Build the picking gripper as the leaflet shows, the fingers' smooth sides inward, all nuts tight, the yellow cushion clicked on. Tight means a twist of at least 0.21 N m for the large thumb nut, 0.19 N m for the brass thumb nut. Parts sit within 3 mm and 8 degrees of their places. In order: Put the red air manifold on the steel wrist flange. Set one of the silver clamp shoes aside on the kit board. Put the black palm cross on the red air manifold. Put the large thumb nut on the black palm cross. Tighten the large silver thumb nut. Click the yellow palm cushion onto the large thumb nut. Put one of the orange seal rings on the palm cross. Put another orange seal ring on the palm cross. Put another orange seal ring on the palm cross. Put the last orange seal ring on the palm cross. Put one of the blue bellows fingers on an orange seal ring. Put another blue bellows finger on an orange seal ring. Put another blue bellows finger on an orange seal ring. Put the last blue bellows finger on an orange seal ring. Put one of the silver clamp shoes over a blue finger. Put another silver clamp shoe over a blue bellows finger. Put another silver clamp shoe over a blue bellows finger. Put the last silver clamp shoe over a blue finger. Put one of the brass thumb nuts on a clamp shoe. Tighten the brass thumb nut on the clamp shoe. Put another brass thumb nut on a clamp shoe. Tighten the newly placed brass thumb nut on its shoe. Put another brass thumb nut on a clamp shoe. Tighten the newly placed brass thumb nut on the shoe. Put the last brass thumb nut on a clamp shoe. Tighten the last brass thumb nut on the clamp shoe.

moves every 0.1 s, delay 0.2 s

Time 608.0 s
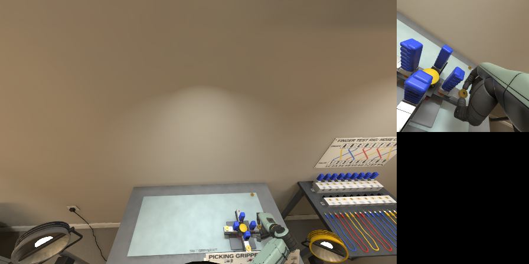C536 R590740335500600500509500600013t522534628i525578630m508554589r487549579e523668257

Rt494505500i504494500
Rt500506500i499494500
Rt504507499i496494499
Rt505505499
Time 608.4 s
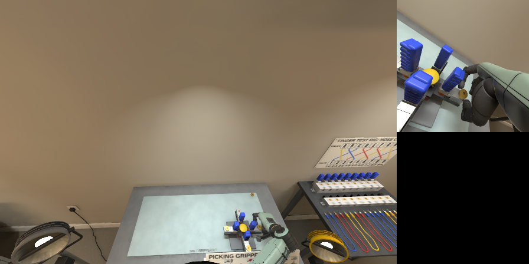C536 R590741335500600500509500600007t507537628i538573631m508554589r487549579e522668257

Ri497497499
Rt504501499i497497498
Rt505501499i496498498
Rt507500499i495498498
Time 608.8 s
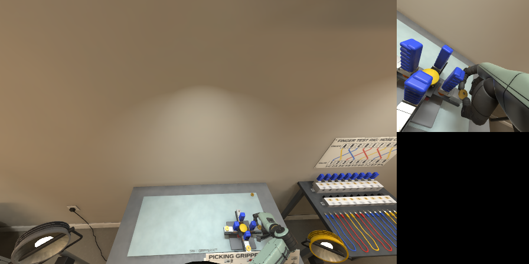C536 R590740335500600500509500600001t510541629i535570631m508554589r487549579e523668257

Rt508501499i494499498
Rt508501499i494498499
Rt508502498i495497498
Ri496496498
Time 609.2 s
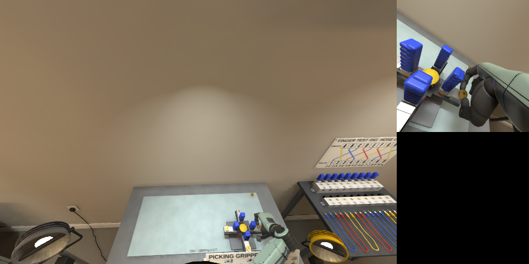C536 R590741335500600500509500600006t515538629i530573631m508554589r487549579e523668256

Rt504499499i498500499
Rt502498499i499502499
Rt502497500i500504500
Rt499498500i502503500
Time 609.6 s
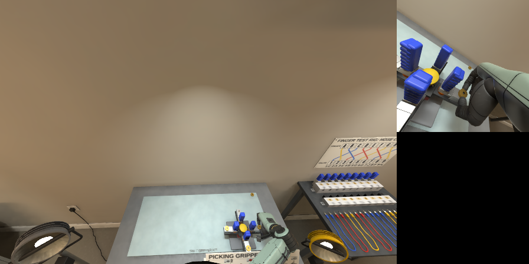C536 R590741335500600500509500600009t521536629i524575631m508554589r487549579e522668257

Rt493500500i507501500
Rt488502500i511497500
Rt487504500i512495500
Rt492504500i507494500
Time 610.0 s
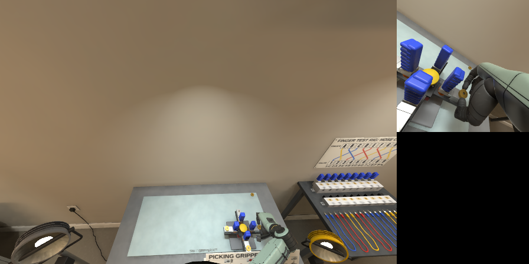C536 R590740335500600500509500600013t520534629i527578631m508554589r487549579e523669257

Rt498505499i501494499
Rt503506499i497494498
Rt504506499i496494498
Rt504503500
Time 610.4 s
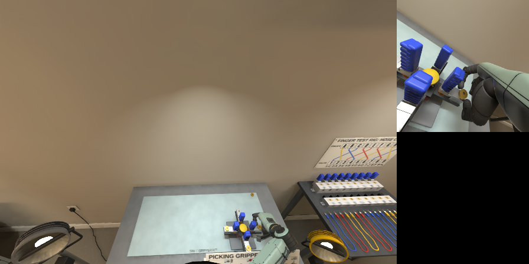C536 R590741335500600500509500600005t508538628i538572631m508554589r487549579e523668257

Rt504502500i497497499
Rt505501499i496498499
Rt506501499i495499499
Rt507500499i494499499
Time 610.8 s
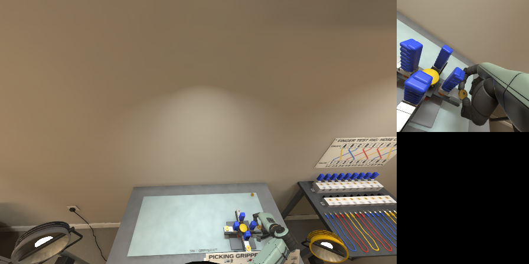C536 R590740335500600500509500600001t511541629i535570631m508554589r487549579e523669257

Rt508501499i494498498
Rt508502499i494498498
Rt507502498i495497498
Rt506503498
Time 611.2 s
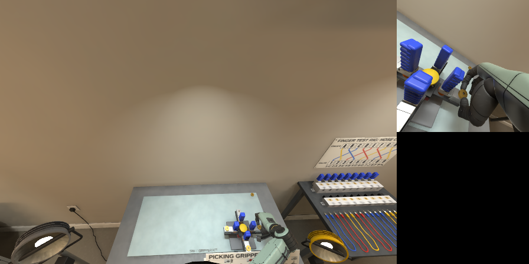C536 R590740335500600500509500600007t517538629i528574631m508554589r487549579e523669257

Rt503499499i499501499
Rt502497500i500504500
Rt500497500i501504500
Rt496499500i505502500
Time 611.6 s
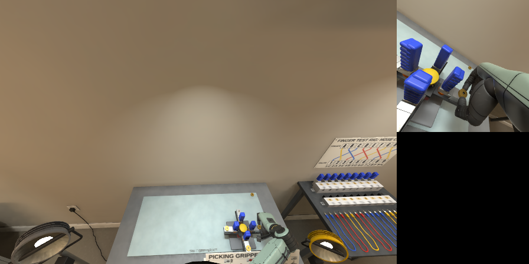C536 R590741335500600500509500600010t522536629i524576631m508554589r487549579e522668257

Rt490501500i510498500
Rt487503500i512495500
Rt490504500i509494500
Rt495505499i503494499
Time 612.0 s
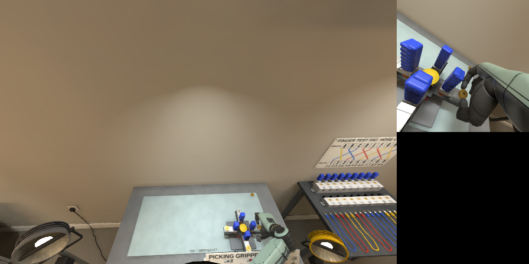C536 R590740335500600500509500600012t515535629i532577631m508554589r487549579e523668257

Rt501506499i498494499
Rt504506499i496494499
Rt505504500
Ri497497499
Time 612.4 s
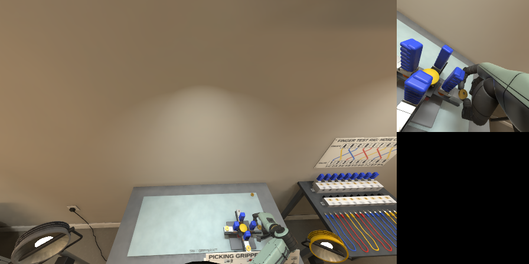C536 R590740335500600500509500600002t509541628i537570631m508554589r487549579e523668257

Rt504502499i496498498
Rt505501499i495498498
Rt507500499i495498498
Rt508501499i494498498
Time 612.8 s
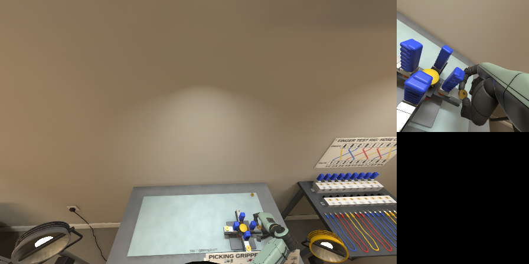C536 R590740335500600500509500600002t511541629i534571631m508554589r487549579e523669257

Rt509502499i495498498
Rt508502498i495497498
Rt507503498
Rt504499499i498500499
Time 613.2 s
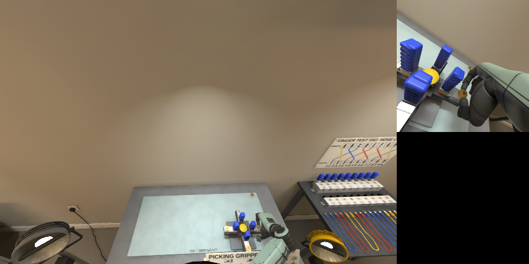C536 R590740335500600500509500600008t518537629i527574631m508554589r487549579e522669257

Rt502498499i499503499
Rt501497499i500504499
Rt498498500i503502500
Rt492500500i508500500
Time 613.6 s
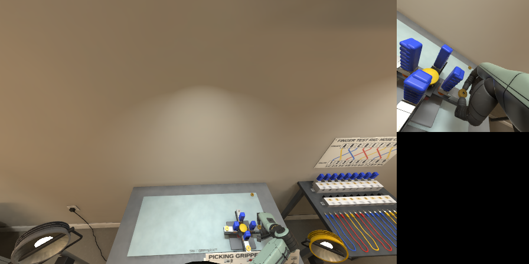C536 R590741335500600500509500600011t522535628i524577631m508554589r487549579e523668257

Rt487502500i511496500
Rt487504500i511495500
Rt493505500i506494500
Rt500506500i501494500
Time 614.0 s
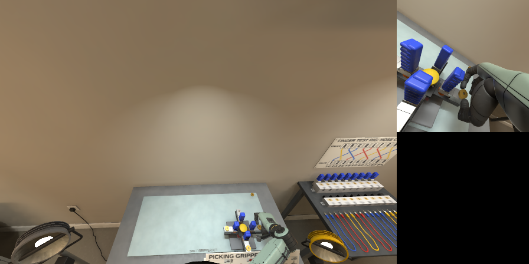C536 R590741335500600500509500600011t512535628i534576631m508554589r487549579e523668257

Rt504506500i497494499
Rt505506499i496494498
Rt504503499i496496498
Rt504502499i496497499
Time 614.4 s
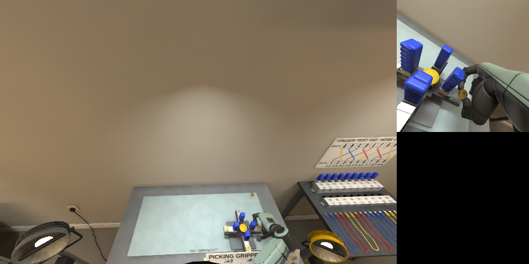C536 R590740335500600500509500600001t509541629i537570631m508554589r487549579e523668257

Rt505501499i495498499
Rt507501499i495498498
Rt508501499i495498498
Rt508502499i494498498
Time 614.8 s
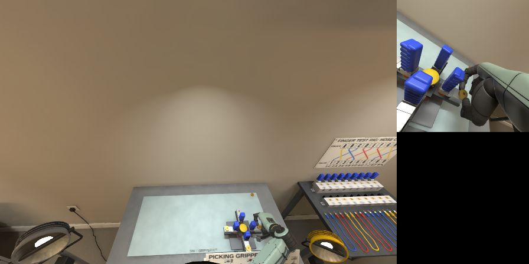C536 R590740335500600500509500600004t512539629i533571631m508554589r487549579e523669257

Rt508502498i494497498
Rt507503498
Rt506503498i498496498
Rt503502499i500498499
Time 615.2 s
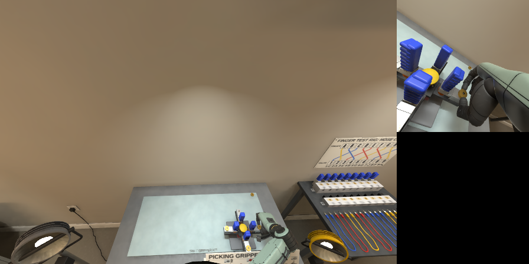C536 R590740335500600500509500600008t519537629i525575631m508554589r487549579e522669257

Rt502499499i500502499
Rt501497499i500504499
hold
hold
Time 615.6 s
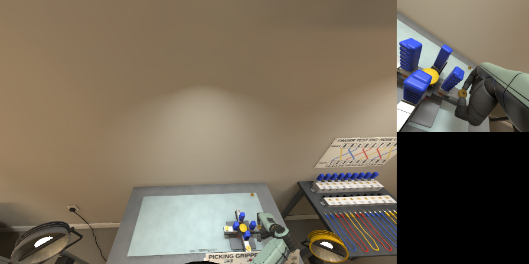C536 R590741335500600500509500600010t522535629i524576631m508554589r487549579e523668257

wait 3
Ri499501500m500499500
Rt499499501i499502500r500499501
hold
Rt500498500i500502500
R500501500i500501500
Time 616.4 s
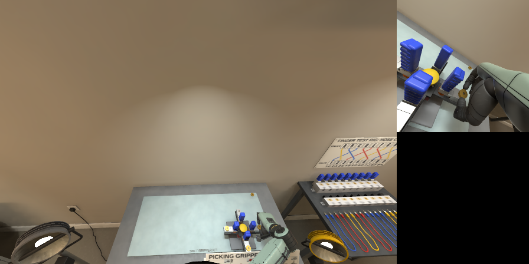C536 R590740335500600500509500600015t522533628i523580630m508553589r487549580e523668257

Rt500499500
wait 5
Rt500503500i500497500
Rt500505500i500495500
hold
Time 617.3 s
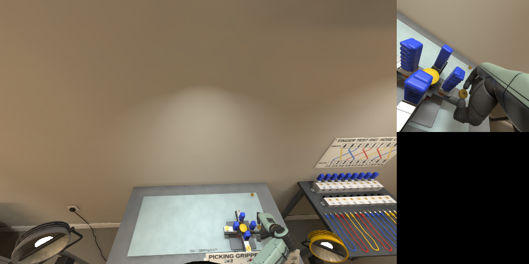C536 R590741335500600500509500600017t522531629i523581630m508553589r487548580e523668257

Ri501495500
Rt500497500i501495500
Rt500498500i500499500
Rt500501499i500498499m500500499r500500498
Rt501504498i501496497m500500496r500500496
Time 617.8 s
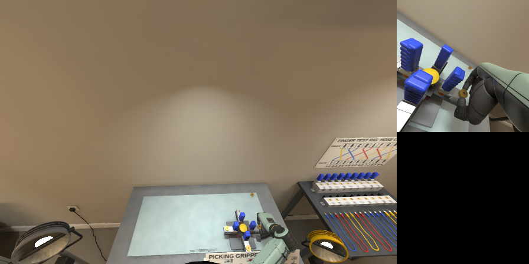C536 R590741335500600500509500600011t522534629i524576631m508553589r487548580e523669257

Rt501505498
Rt501505499i501494498m500500496r500500496
Rt500505499m500500496r500500497
Rm500500496r500500497
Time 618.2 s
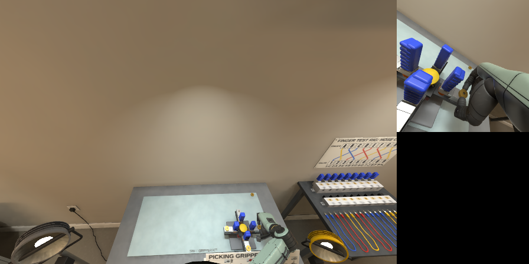C536 R590741335500600500509500600009t523535628i524575630m508553586r487548577e523668257

Ri501494498m500500496r500501497
Rm500500496r500501497
hold
Rm500500497r500501497
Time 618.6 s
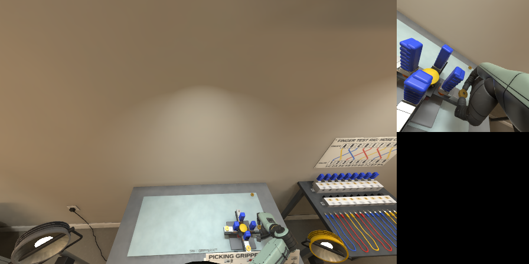C536 R590741335500600500509500600009t522536629i524575631m508553581r487549573e523668257

hold
Rm500501498r500501498
Rr500501498
hold
